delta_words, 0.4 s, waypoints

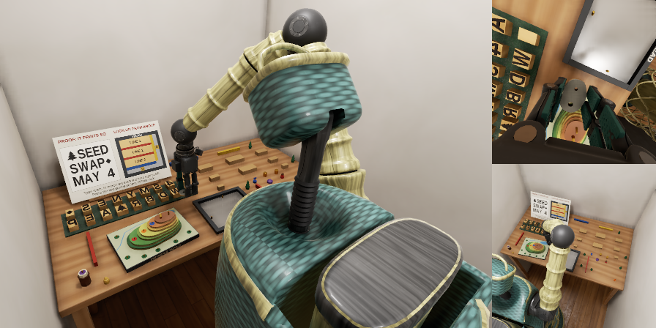R -190 613 888, 0 100 0, 65 0 -76, 39. Base. Camera 740, 2 49 87, 100 -5 0

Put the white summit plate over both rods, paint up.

R left 52 up 5 near 84 ccw 1 close 13 B500500500
